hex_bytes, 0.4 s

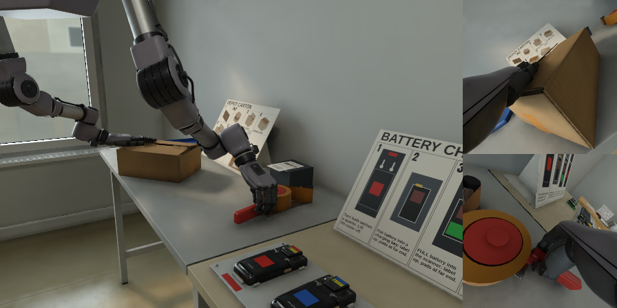R 96 405 889, 0 100 -1, 71 0 -71, 16, tips 15 29 124, 22 60 126, 5 60 125, -12 60 122, -31 59 109. L -398 379 1316, 43 89 17, -83 46 -32, 31, tips 52 -105 74, 31 -147 90, 5 -156 99, -20 -146 96, -44 -122 85. Base. Camera 434, 0 26 96, 100 -1 0

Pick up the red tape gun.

7FE8016E7800800800FC8800800800800800800800800800800800800800800800800800800800800800B577FA8067F27FE81C82A8008008007F880C80B800800800800800800
